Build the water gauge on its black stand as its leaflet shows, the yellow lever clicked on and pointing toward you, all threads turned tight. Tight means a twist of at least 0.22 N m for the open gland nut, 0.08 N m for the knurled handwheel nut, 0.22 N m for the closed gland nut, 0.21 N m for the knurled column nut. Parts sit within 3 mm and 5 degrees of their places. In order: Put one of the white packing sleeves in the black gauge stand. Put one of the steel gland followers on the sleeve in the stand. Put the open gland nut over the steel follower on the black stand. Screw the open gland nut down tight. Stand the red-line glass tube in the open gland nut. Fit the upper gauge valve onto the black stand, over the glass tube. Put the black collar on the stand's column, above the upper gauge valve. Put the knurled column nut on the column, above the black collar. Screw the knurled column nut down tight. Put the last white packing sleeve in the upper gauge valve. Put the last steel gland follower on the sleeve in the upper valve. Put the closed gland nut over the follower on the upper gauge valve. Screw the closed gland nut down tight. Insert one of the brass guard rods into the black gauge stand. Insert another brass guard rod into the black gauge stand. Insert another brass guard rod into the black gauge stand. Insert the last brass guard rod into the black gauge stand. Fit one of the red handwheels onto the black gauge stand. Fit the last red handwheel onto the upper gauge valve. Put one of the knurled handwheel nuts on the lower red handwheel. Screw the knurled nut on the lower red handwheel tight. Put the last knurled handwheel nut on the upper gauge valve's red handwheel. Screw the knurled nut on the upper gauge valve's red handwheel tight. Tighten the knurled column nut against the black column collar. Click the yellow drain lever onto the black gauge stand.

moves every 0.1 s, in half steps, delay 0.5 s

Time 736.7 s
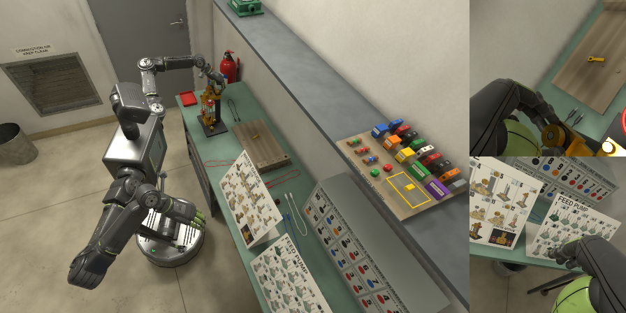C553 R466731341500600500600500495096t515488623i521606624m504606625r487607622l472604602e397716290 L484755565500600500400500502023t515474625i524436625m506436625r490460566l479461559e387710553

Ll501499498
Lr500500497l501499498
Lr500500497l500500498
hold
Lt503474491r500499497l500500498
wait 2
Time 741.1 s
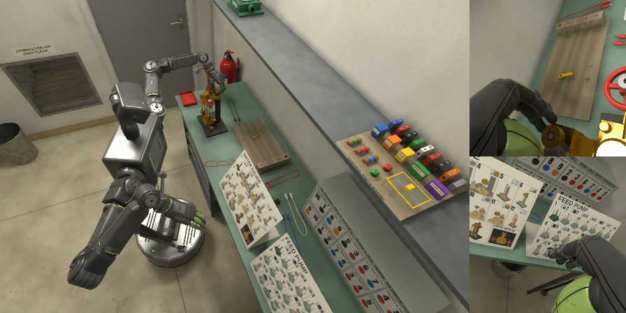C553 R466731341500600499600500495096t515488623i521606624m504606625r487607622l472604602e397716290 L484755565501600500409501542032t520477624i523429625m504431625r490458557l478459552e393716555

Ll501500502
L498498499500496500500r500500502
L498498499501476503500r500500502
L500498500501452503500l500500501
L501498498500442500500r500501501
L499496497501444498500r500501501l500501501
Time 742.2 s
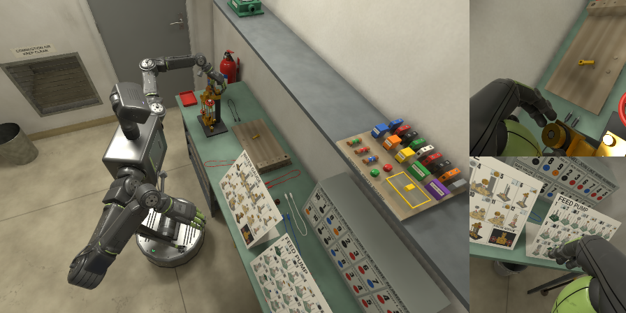C553 R466731341500600499600500495096t515488623i521606624m504606625r487607622l472604602e397716290 L484755565500600500400500504035t515478624i524428625m506428625r490460566l478461559e387710553

Lt500495500i500505500m500505500
hold
Lt500495500i500505500
Lt500496500i500505500m500505500
Lt500499500i500505500m500505500
Lt500501500i500505500
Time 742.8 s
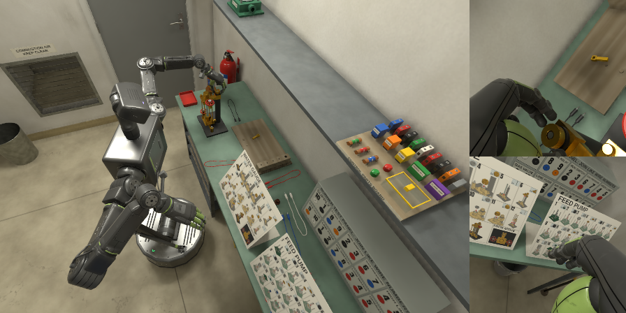C553 R466731341500600499600500495096t515488623i521606624m504606625r487607622l472604602e397716290 L484756565500600500400500498035t515478624i524428625m506428625r490460566l478461560e386709552

Lt500498500i500501500m500500499
Lt501484496i499506498m500505498r500500499l501500499
L500498500t503470490i498512496m499511495r500500497l501500497
Lt504463484i497517493m499516493
Li497517493r500500497
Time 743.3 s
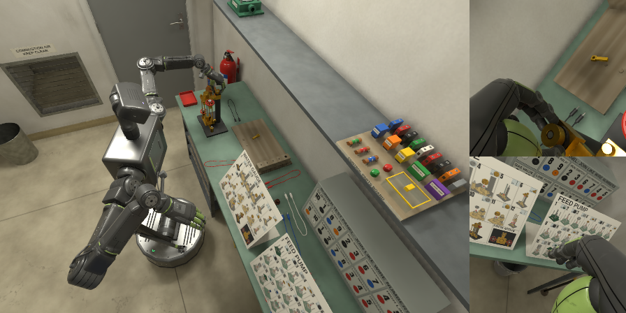C553 R466731341500600499600500495096t515488623i521606624m504606625r487607622l472604602e397716290 L484755565500600500400500498023t515474625i524436626m506436625r490460566l478461560e386709552

Lt504464484i497518493m500518492r500500497l501499497
hold
Lr500500497
Lr500500497l500500498
hold
Lr500499497l500500498
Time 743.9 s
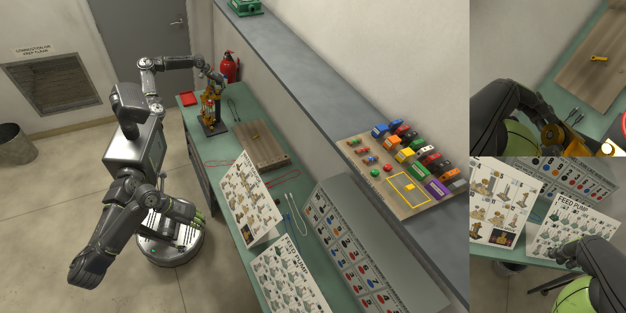C553 R466731341500600500600500495096t515488623i521606624m504606625r487607622l472604602e397716290 L484756565500600500400500499019t515471624i523437625m505436625r490460563l479461557e386709552

hold
L501498498500506500500
L501498498500514500500t505464484r499499499l500499499
L503498499499516502500
L501498498499516502500
L502498496500516500500r500498499l500499499
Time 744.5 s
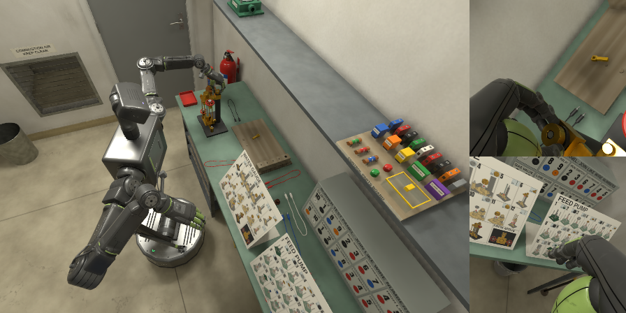C553 R466731341500600500600500495096t515488623i521606624m504606625r487607622l472604602e397716290 L484755565500600500400500498019t515471624i524437625m507436625r491460558l479460553e386709552

L502498496500516500500
L500498496499516502500
L500498496499518502500t500464484
L500498496500518500500
L500498496500516500500t498464484m499516492
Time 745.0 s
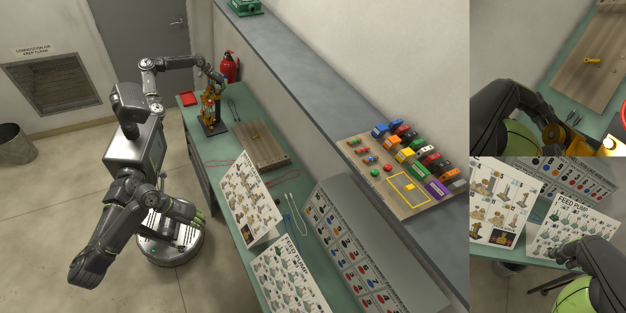C553 R466731341500600499600500495096t515488623i521606624m504606625r487607622l472604602e397716290 L484755566500600500401500510019t518471624i524437625m507437625r490459557l478459551e388711553

L500498496499516502500
L501498494499518502500t496464484
L501498494499518502500
L498498495500516500500t494464484
L498498495500510500500
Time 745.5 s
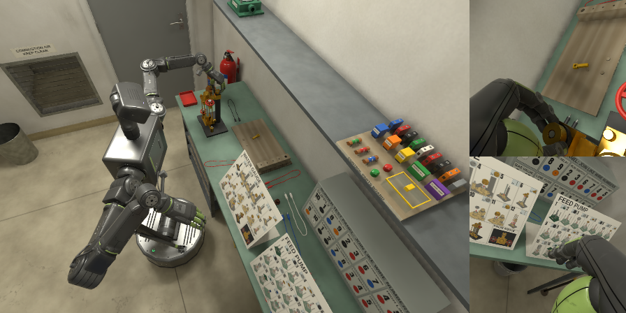C553 R466731341500600499600500495096t515488623i521606624m504606625r487607622l472604602e397716290 L484755566501600500403500525019t521471624i523437625m507438625r490457556l478458551e390713554

Lt492465484m499515493
hold
hold
L500498496t491465484
hold
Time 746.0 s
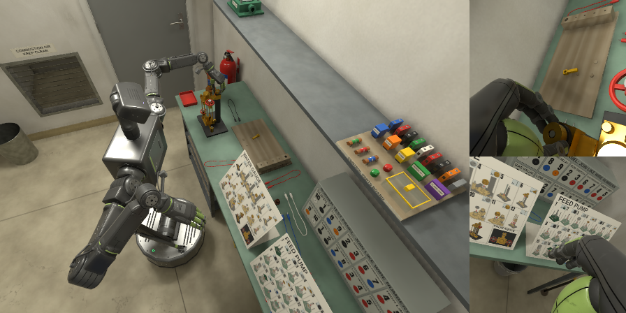C553 R466731341500600499600500495096t515488623i521606624m504606625r487607622l472604602e397716290 L484756566501600501407500538018t522471624i523436625m506438625r490457556l478458551e392715555

Lt496474490i499514495m500511494
Lt497491498i500505499m500504499
Lt500501500i500499500m500499500
Lt500503500i499497500m500496500
Lt500505500i499495500m500494500
Lt496507500i500491500m501490500r500502504l500501504
